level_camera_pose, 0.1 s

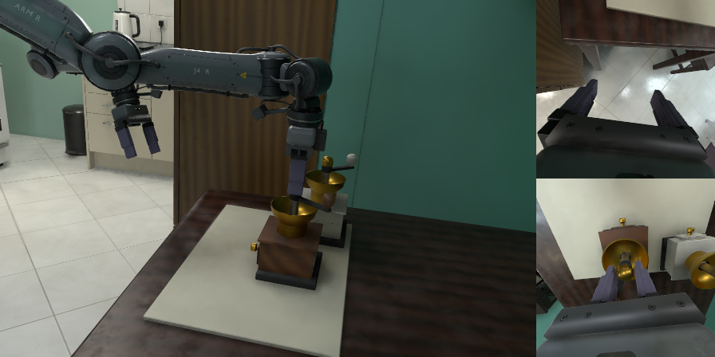R 81 332 843, -1 100 0, 13 0 99, 33. L -303 396 1172, 37 88 -29, -37 -15 -92, 94. Camera 1281, 3 36 93, 100 -8 0
R520583461499600500513500599033 L424599543537588471463485408094

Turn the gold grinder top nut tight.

R520583461500600500470500595033
